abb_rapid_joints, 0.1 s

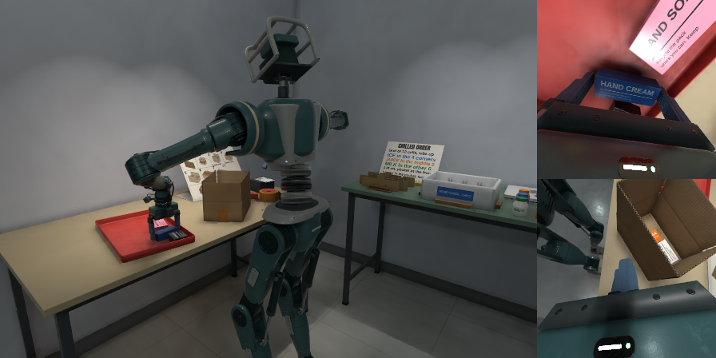R joints 69 88 -84 125 120 -56 -88, 325 -233 230, 0 67 -74, 94 25 23, 0. L joints 52 57 -83 99 -115 69 48, 405 301 24, 0 1 -100, 6 -100 -1, 107. Torso joints 466. Base. Camera -720 956 552, 63 -74 -24, -76 -65 0
T_ROB_R: MoveAbsJ [69.1,87.6,-84.4,124.8,119.6,-55.8,-87.8], vmax, fine, tool0;
T_ROB_R: g_MoveTo 0.0;
T_ROB_L: MoveAbsJ [51.7,57.4,-82.7,98.6,-115.4,69.2,48.1], vmax, fine, tool0;
T_ROB_L: g_MoveTo 107.1;
Set_torso [466.1];
Set_base [0.0,0.0,0.0];

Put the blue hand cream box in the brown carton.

T_ROB_L: MoveAbsJ [51.0,56.9,-82.9,97.7,-116.0,68.2,48.1], vmax, fine, tool0;
